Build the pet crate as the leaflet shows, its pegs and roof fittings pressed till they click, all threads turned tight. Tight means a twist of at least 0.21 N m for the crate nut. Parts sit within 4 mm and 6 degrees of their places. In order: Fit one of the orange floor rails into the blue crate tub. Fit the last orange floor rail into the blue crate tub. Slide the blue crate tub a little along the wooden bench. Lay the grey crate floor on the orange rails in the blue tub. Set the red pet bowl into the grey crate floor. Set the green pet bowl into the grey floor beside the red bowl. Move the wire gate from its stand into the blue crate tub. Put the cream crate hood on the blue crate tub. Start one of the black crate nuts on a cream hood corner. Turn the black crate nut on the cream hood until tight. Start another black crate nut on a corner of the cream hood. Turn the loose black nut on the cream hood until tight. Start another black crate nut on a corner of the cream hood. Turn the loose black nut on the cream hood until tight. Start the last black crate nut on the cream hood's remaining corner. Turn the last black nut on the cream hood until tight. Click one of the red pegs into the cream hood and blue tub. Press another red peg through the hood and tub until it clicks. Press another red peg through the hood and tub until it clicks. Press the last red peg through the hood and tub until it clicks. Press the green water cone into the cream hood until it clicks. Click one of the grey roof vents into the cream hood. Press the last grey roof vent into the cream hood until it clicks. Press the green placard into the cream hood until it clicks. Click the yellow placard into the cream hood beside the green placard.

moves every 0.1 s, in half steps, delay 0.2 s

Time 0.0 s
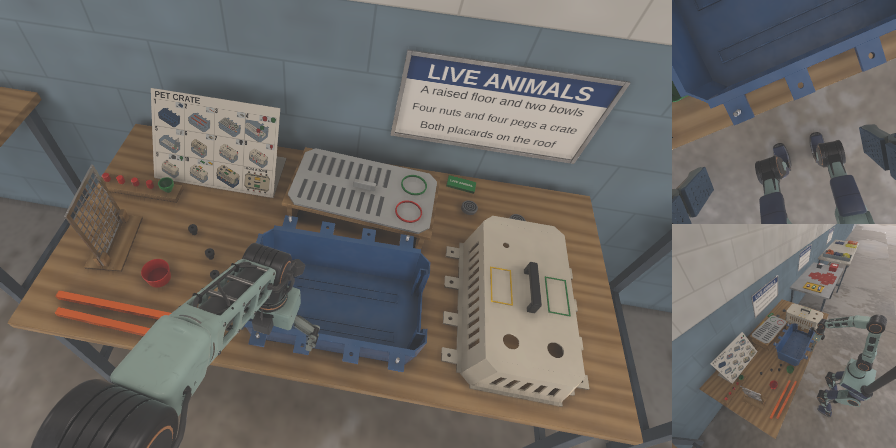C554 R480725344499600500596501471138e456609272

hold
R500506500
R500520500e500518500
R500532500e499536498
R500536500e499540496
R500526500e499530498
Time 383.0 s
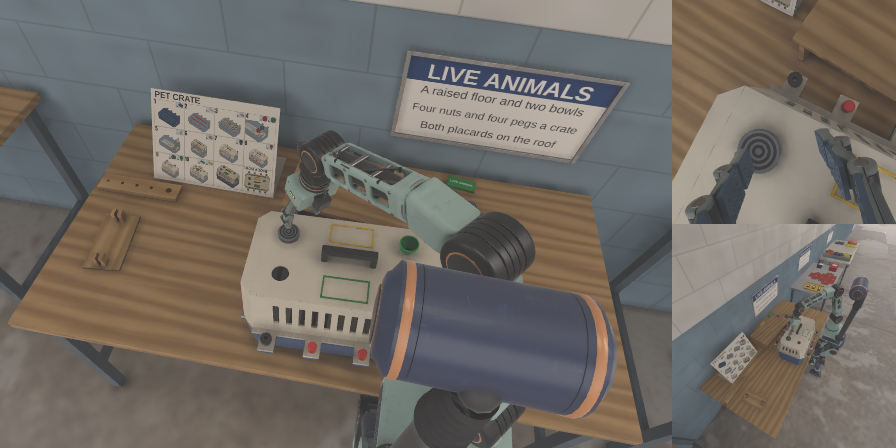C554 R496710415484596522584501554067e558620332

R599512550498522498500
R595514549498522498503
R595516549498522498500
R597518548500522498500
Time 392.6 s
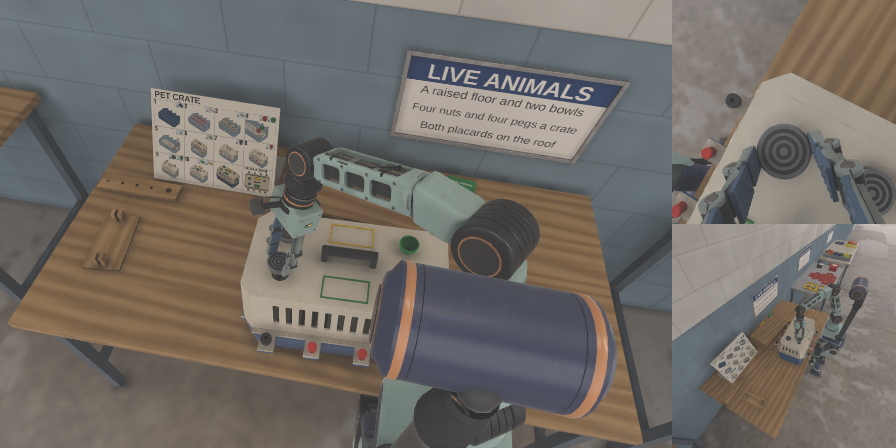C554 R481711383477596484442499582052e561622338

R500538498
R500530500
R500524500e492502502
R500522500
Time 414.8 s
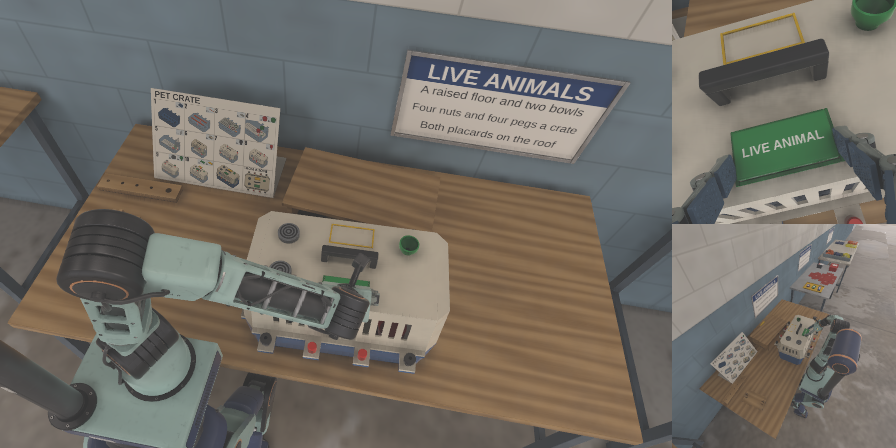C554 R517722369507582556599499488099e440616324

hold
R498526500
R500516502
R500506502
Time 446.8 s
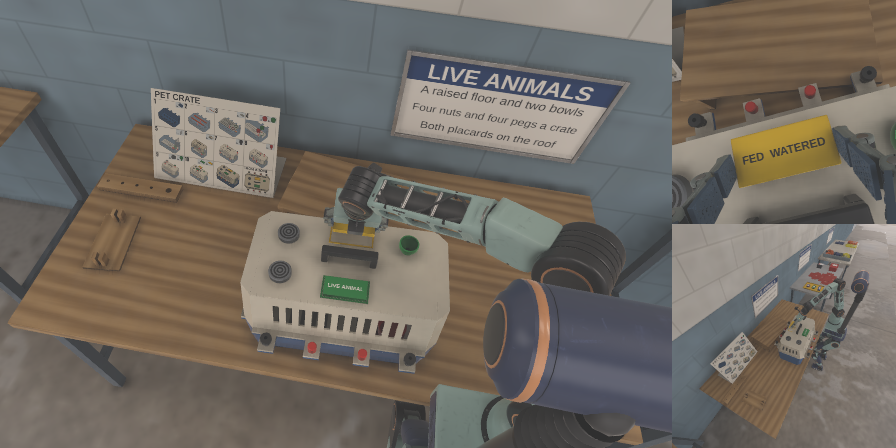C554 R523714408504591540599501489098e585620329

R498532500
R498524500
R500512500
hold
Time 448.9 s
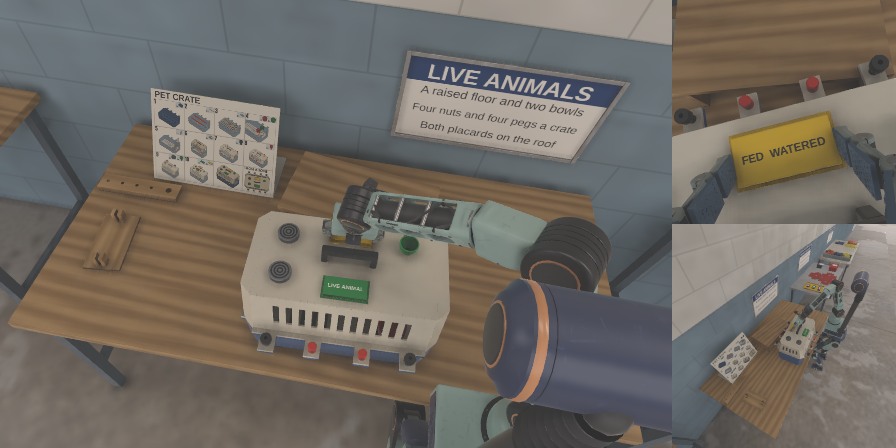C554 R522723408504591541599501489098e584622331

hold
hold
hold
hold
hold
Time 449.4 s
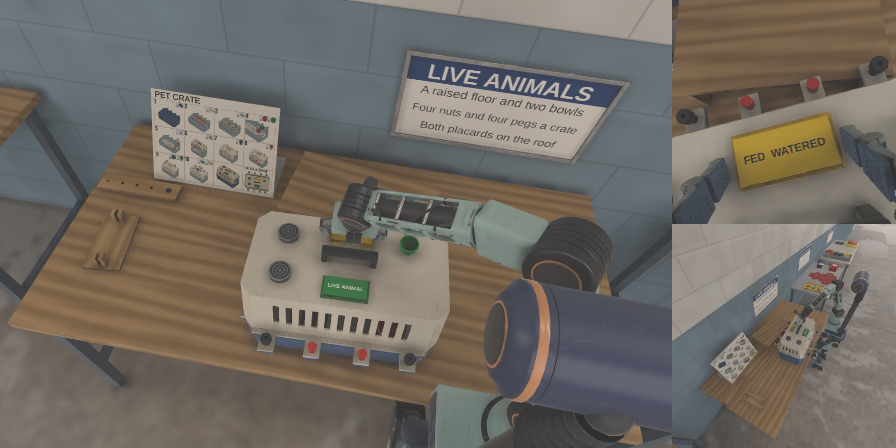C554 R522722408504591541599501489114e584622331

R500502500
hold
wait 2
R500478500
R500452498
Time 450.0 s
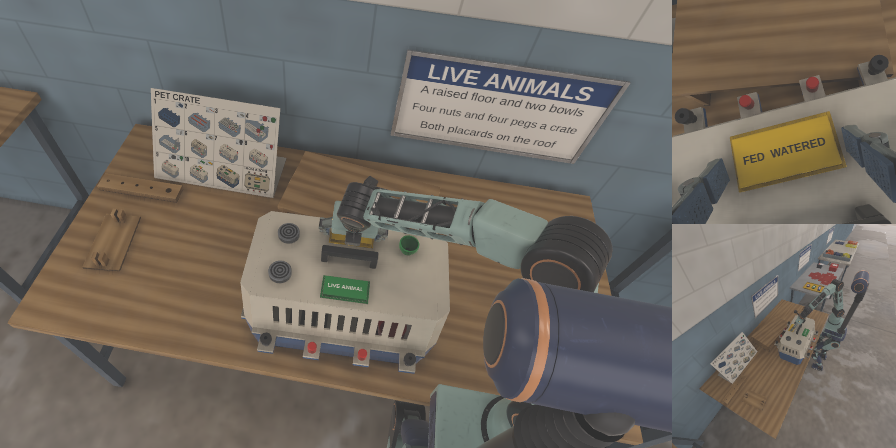C554 R522722408504591541599501489114e584622331

R500428490
R499416482500500500496
R497412472
R498416468
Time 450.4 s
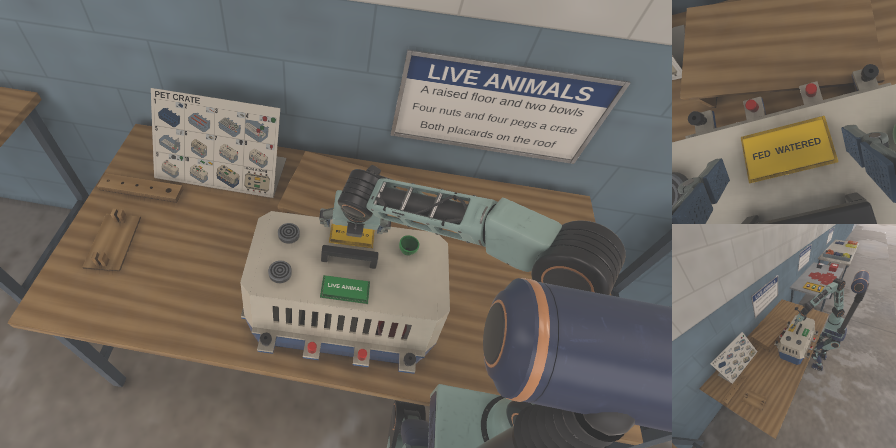C554 R522708406503591541599501489114e587619326

R497434474
R499456482
R499478492
R500494498
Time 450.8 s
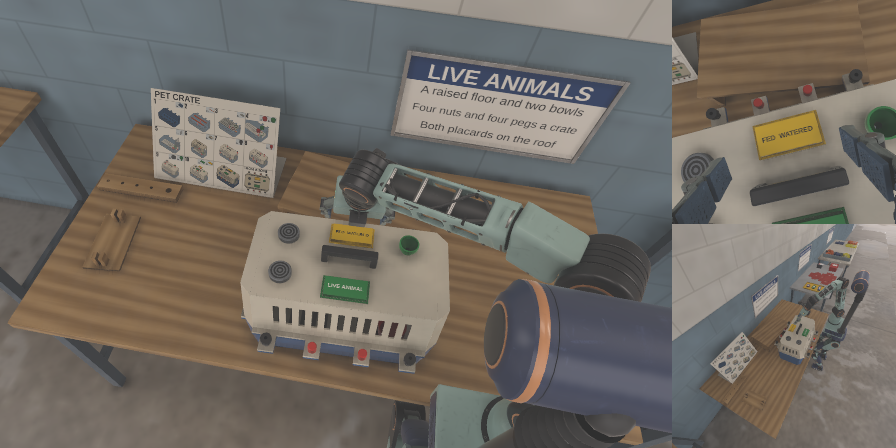C554 R522693400503591541599501489110e590617321

hold
hold
hold
hold
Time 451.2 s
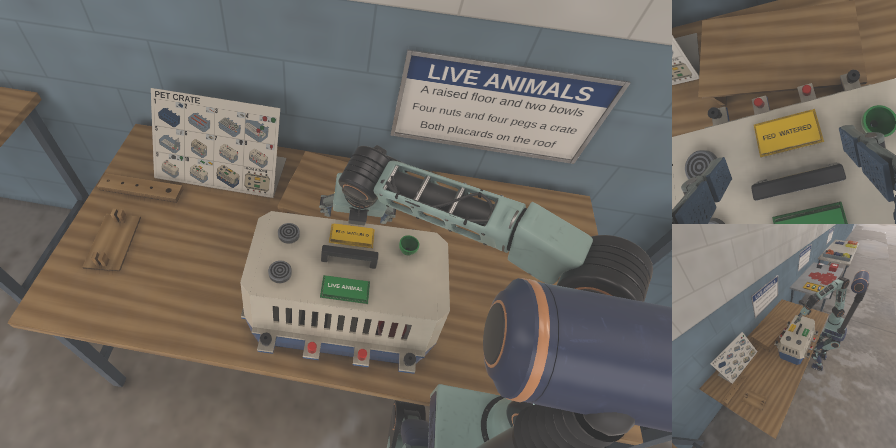C554 R521692400504591541599501489110e590617321

hold
hold
hold
hold
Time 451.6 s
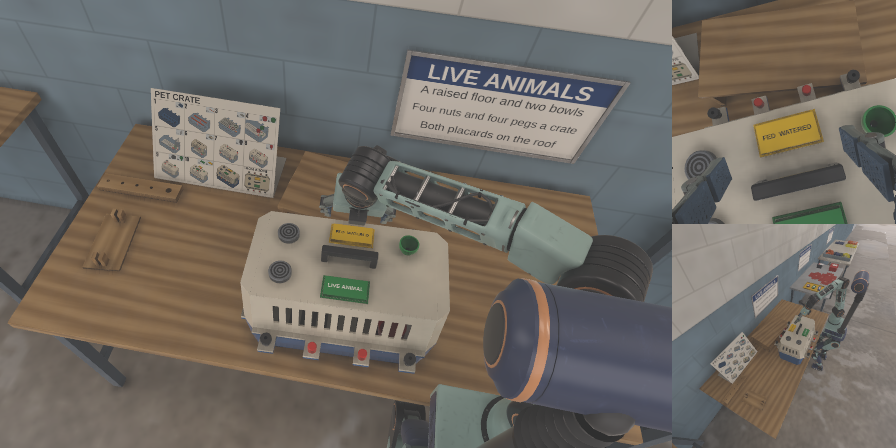C554 R521692400504591541599501489110e590617321

hold
hold
hold
hold
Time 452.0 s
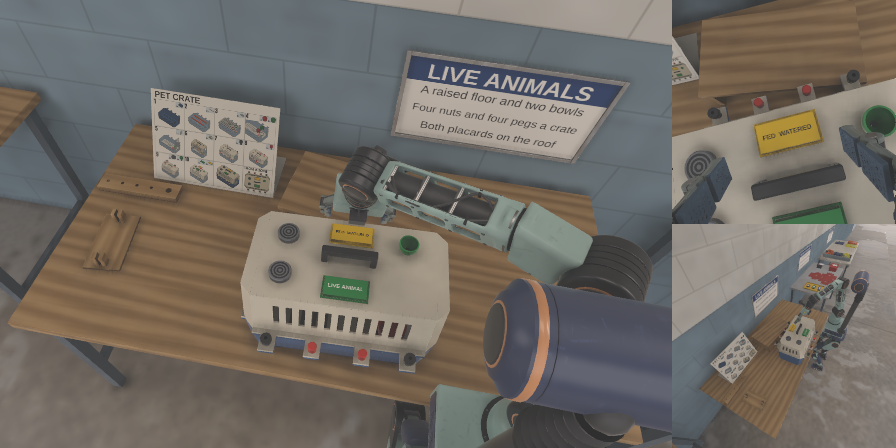C554 R521692400504591541599501489110e590617321

done
